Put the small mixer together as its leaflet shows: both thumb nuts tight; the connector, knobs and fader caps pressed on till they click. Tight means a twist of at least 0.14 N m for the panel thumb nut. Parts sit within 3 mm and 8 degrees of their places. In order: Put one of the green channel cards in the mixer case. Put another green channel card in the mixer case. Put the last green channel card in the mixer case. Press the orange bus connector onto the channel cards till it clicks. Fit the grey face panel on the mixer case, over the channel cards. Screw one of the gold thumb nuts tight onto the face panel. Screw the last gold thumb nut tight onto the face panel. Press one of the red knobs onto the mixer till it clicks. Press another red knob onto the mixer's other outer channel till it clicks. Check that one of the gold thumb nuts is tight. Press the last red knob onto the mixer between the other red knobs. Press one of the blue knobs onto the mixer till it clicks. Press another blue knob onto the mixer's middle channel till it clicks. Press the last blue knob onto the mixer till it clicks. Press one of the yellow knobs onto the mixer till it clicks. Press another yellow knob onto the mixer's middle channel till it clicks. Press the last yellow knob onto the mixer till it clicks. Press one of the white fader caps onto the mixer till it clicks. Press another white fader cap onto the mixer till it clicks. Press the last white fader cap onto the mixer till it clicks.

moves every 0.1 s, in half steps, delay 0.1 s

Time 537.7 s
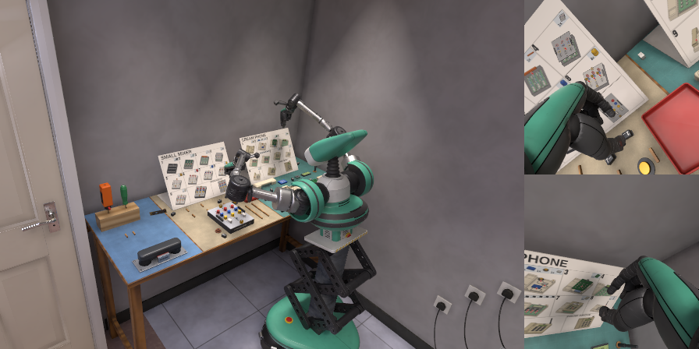C526 R549679785500600500481500598011t515529625i515565626m506543574r490540566l478539559e623671730 L481734696500600500555499416019t515477625i515429626m506456574r490460566l479460559e490689590

B504456501
B503464501
B503471501
B501480500
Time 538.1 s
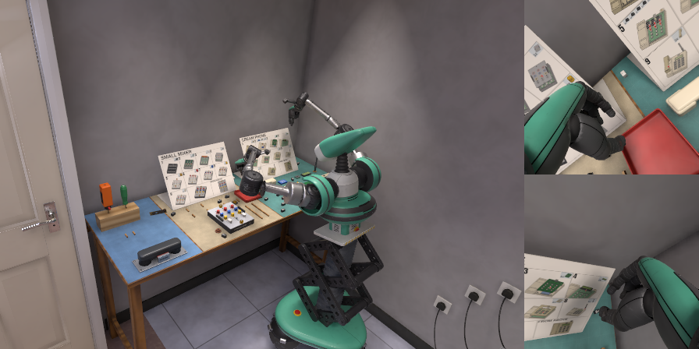C526 R562679799499600500480500598011t515529625i515565626m506543574r490540566l478539559e636671743 L494734709500600500555500417019t515477625i515429626m506456574r490460566l479460559e503689603

B501488500
hold
hold
hold
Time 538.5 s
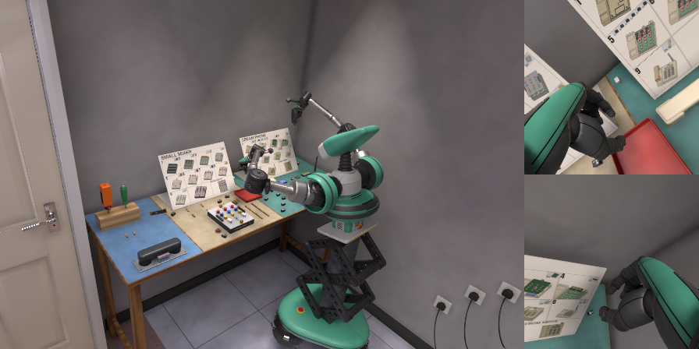C526 R566679803499600500480500598011t515529625i515565626m506543574r490540566l478539559e640671747 L498734713500600500555500417019t515477625i515429626m506456574r490460566l479460559e507689607

hold
hold
L500502507
L495506518
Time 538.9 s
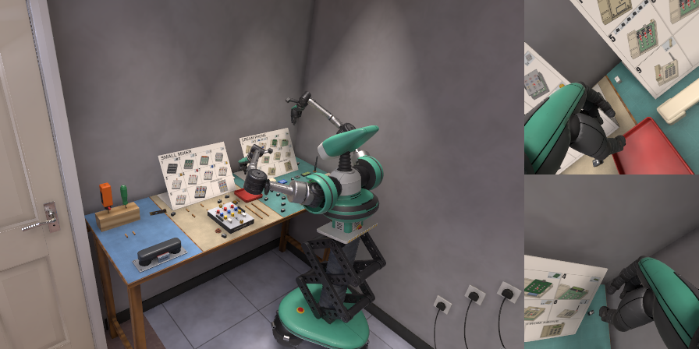C526 R565679802500600500480500598011t515529625i515565626m506543574r490540566l478539559e640671747 L498734713500600500555500417019t515477625i515429626m506456574r490460566l479460559e507689607

L490514535500502500500
L486520552500504500500
L480526568501504502500
L471532576501504502500
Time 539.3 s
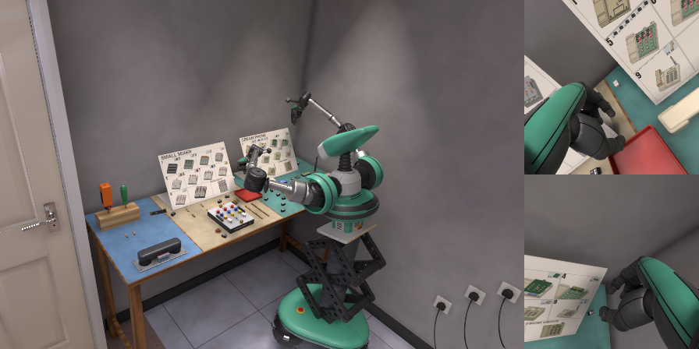C526 R565678802500600500480500598011t515529625i515565626m506543574r490540566l478539559e640671747 L496736719501600500554499416019t515477625i515429626m506456574r490460566l479460559e507689613

L463536579e508508578
L457538578
L451536575
L447538570
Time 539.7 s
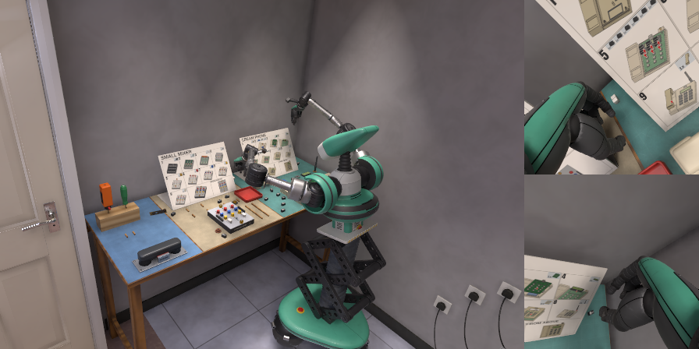C526 R565679802500600500480500598011t515529625i515565626m506543574r490540566l478539559e640671747 L489743735501600499552499415019t515477625i515429626m506456574r490460566l479460559e508691629

L451532560
L458528549
L471518533
L483512521
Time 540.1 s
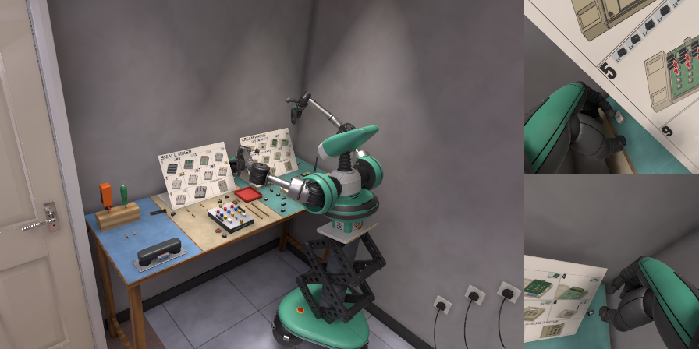C526 R565679802500600500480500598011t515529625i515565626m506543574r490540566l478539559e640671747 L480750748501600499552499415019t515477625i515429626m506456574r490460566l479460559e512697644

L492504510
L497500502501500502500
L497498499
hold
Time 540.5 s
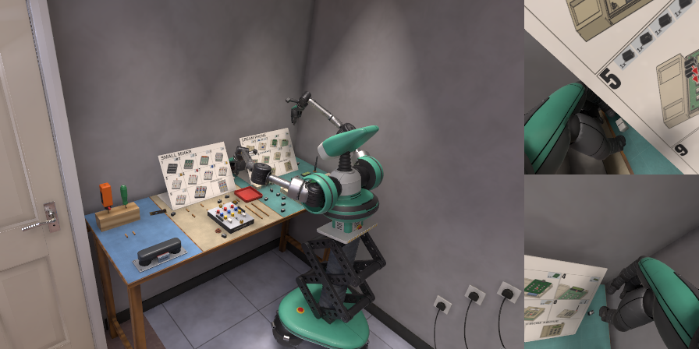C526 R565679802500600500480500598011t515529625i515565626m506543574r490540566l478539559e640671747 L477752750500600500552500415019t515477625i515429626m506456574r490460566l479460559e514699648

hold
L498502501500498500500
L495506503500496500500
L491516508500494500500
L489524509500494500500
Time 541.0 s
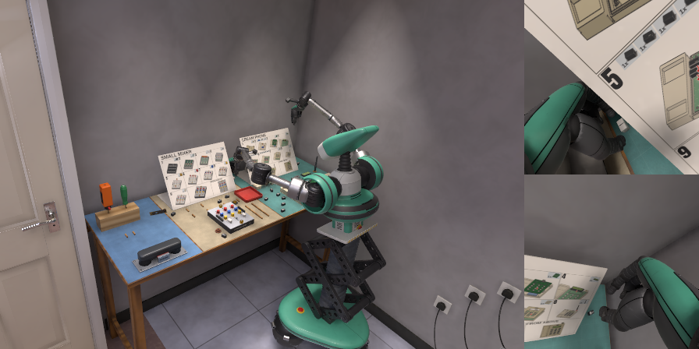C526 R565679802500600500480500598011t515529625i515565626m506543574r490540566l478539559e640671747 L477752751500600500553500415019t515477625i515429626m506456574r490460566l479460559e514700649

L493530507498494501500
L497530502
L500524500
L499514498
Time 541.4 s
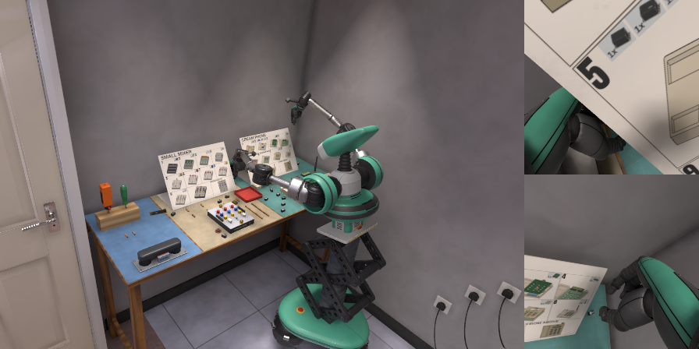C526 R565679802500600500480500598011t515529625i515565626m506543574r490540566l478539559e640671747 L475758752500600499556499417019t515477625i515429626m506456574r490460566l479460559e516703652

hold
L500502500
hold
hold
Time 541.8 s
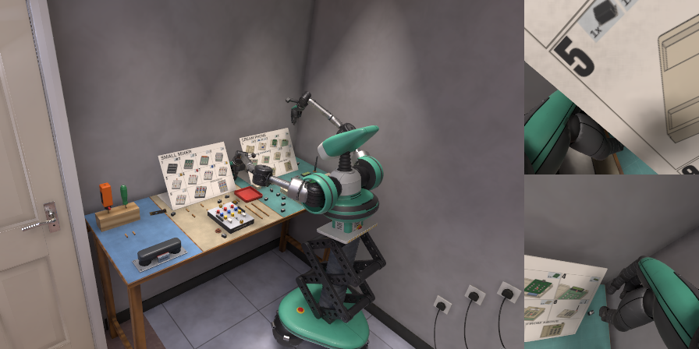C526 R565679802500600500480500598011t515529625i515565626m506543574r490540566l478539559e640671747 L475760752500600499557500418019t515477625i515429626m506456574r490460566l479460559e516704652

hold
Lt500494500i500507500
hold
Lt500494499i500508499
Lt500495500i500508500
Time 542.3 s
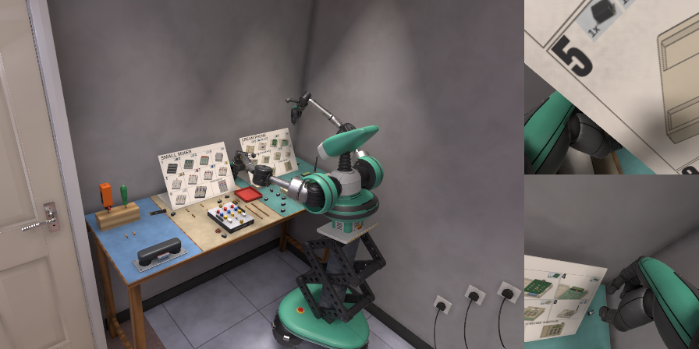C526 R565679802500600500480500598011t515529625i515565626m506543574r490540566l478539559e640671747 L475760752500600499557500418013t515473625i515434626m506456574r490460566l479460559e516704652

Lt500498500i500505500
Lt501496499i501505498
Lt501491497i502508496m500500497r500500497l500500498
hold
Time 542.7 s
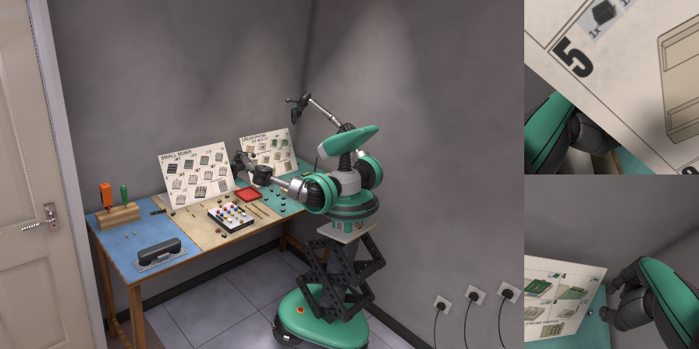C526 R565679802500600500480500598011t515529625i515565626m506543574r490540566l478539559e640671747 L475760752500600499557500417010t515472625i515438626m506456574r490460566l479460559e516704652

L500494500t501490498i501509498m500500497r500500497l501500497
L502484499m500500497r500500497e499486498
L508472490m500500497l501499498e492476484
L518460476m500500497r500500497l500500498
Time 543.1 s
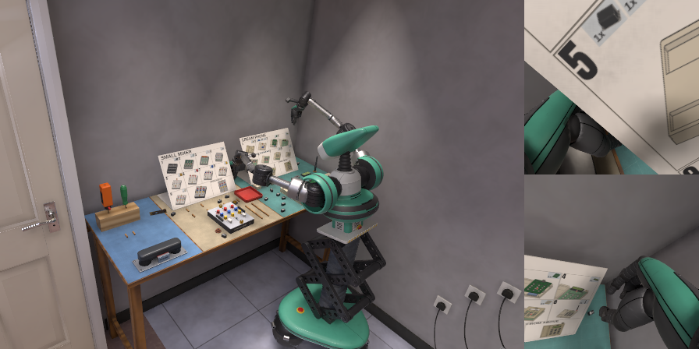C526 R565679802500600500480500598011t515529625i515565626m506543574r490540566l478539559e640671747 L475759752500600499557500417008t515471624i516438626m507456570r490460562l479460556e516703652

L534456457
L550462437502500499500m500500497r500499497l500500498
L560470423e466468403
L565474417m500500497r500499498l500499498e475468402
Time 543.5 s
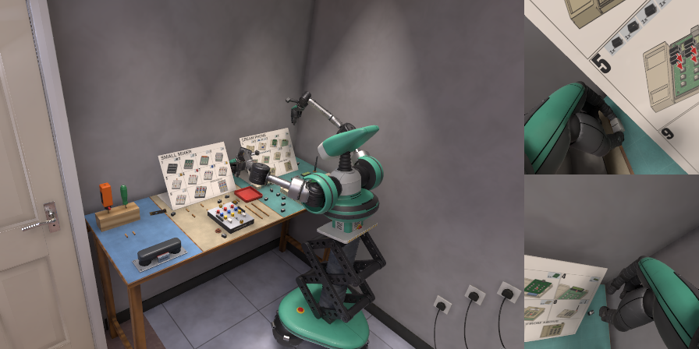C526 R565679802500600500480500598011t515529625i515565626m506543574r490540566l478539559e640671747 L481751744499600500557500418008t515471625i515438626m507456567r490460559l479460554e511696640

L563480414e482474407
L557486408m500499497r499499499l500499498
L546498401
L535508399
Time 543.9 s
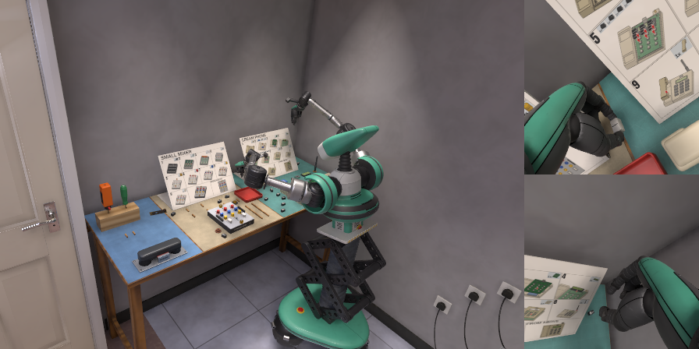C526 R565679802500600500480500598011t515529625i515565626m506543574r490540566l478539559e640671747 L493747727499600501557501418009t515471625i515438626m507455564r490459557l478459552e507691621

L523514404r500499499
L519514416
L515512435
L511508457
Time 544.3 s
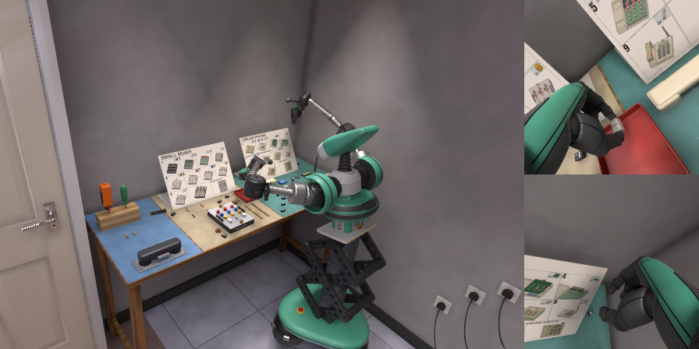C526 R565679802500600500480500598011t515529625i515565626m506543574r490540566l478539559e640671747 L499749708500600501557501418009t515471625i515438626m507455562r490458556l478459551e506694602

L505504478
hold
hold
hold
